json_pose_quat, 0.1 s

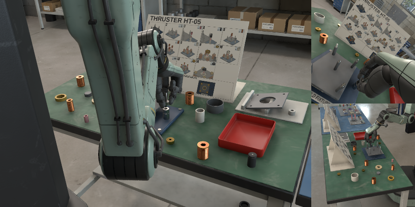R 488 286 80, -1 1 -100, 97 23 -1, 10, tips 19 41 148, 31 68 150, 7 72 149, -14 52 68. Base. Camera -177 -348 565, 62 63 -47, 69 -72 -5
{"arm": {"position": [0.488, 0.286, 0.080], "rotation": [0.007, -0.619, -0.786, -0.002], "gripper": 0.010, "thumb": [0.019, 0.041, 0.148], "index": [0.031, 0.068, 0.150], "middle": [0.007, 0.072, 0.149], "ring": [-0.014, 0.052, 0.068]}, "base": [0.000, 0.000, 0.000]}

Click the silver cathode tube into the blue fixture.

{"arm": {"position": [0.488, 0.287, 0.073], "gripper": 0.000, "thumb": [0.023, 0.069, 0.137], "index": [0.028, 0.054, 0.144], "middle": [0.007, 0.057, 0.143]}}
